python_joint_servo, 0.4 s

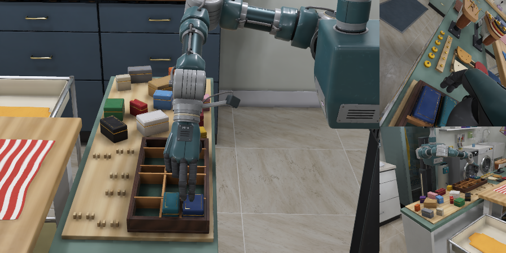R joints 101 8 -106 99 95 -37 6, 424 217 906, -1 0 -100, 10 99 0, 82, tips 15 -2 124, 24 95 126, 6 95 125, -10 41 60, -22 40 55. Torso joints 629. Base. Camera 411 1326 1647, 1 -88 -47, -100 -2 1
arm.servo_j([1.758, 0.147, -1.854, 1.727, 1.659, -0.652, 0.102])
arm.gripper.move(0.082)
arm.move_thumb(0.015, -0.002, 0.124)
arm.move_index(0.024, 0.095, 0.126)
arm.move_middle(0.006, 0.095, 0.125)
arm.move_ring(-0.010, 0.041, 0.060)
arm.move_little(-0.022, 0.040, 0.055)
torso.move(0.629)
base.move(0.000, 0.000, 0.000)

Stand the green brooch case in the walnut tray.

arm.servo_j([1.884, 0.376, -1.977, 1.955, 1.201, -0.743, 0.962])
arm.move_index(0.023, 0.096, 0.126)
arm.move_ring(-0.010, 0.040, 0.066)
arm.move_little(-0.021, 0.039, 0.060)
base.move(0.000, 0.000, -0.001)
